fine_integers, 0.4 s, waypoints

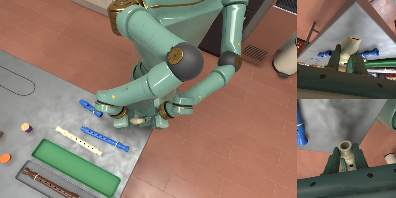R 330 -334 62, 15 34 -93, -91 41 0, 29. L 349 -291 59, -26 -59 -77, 92 -40 0, 24. Camera 585 -464 852, -35 28 -89, 46 88 9
33034,-33386,6156,-15285,23535,2910,2853,34942,-29147,5864,22125,14541,-8071,2397

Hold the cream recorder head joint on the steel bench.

32984,-33363,6161,-15299,23527,2934,1855,34846,-29151,6040,22119,14531,-8059,13
